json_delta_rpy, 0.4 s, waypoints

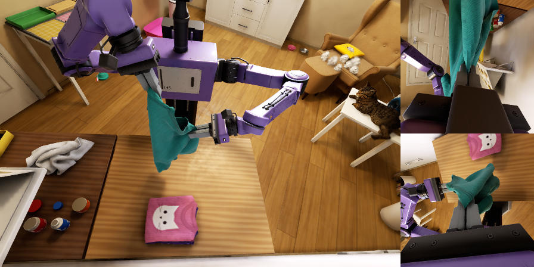R 453 -44 536, 14 35 -93, 4 -94 -35, 7. L 465 67 367, 2 -94 -35, 100 3 0, 7. Base. Camera 817 48 883, -56 8 -82, -1 100 10

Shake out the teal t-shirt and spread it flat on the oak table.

{"right": {"position": {"x": -2.1, "y": 6.5, "z": 0.0}, "rotation": {"roll": -8.8, "pitch": -10.9, "yaw": 36.5}}, "left": {"position": {"x": -2.3, "y": 4.9, "z": 1.4}, "grip": 0.06}}
